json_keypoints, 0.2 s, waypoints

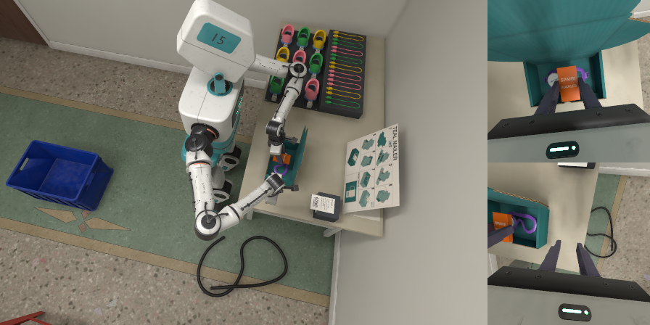R 379 -259 922, 6 17 -98, 0 -99 -17, 40. L 386 -44 897, 27 1 -96, 0 -100 -1, 47. Base. Camera 313 -688 2159, -8 41 -91, 97 24 2
{"right": {"points": [372.0, -279.2, 1039.9, 378.7, -229.3, 926.9, 379.0, -288.5, 916.7]}, "left": {"points": [353.8, -44.8, 1012.5, 386.4, -77.6, 896.9, 386.5, -10.6, 897.3]}, "base": [0.0, 0.0, 0.000]}

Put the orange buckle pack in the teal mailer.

{"right": {"points": [371.9, -279.1, 1039.8, 378.6, -229.0, 926.9, 378.9, -288.3, 916.6]}, "left": {"points": [354.4, -65.7, 1011.2, 387.3, -98.2, 895.9, 387.8, -33.8, 895.8]}}
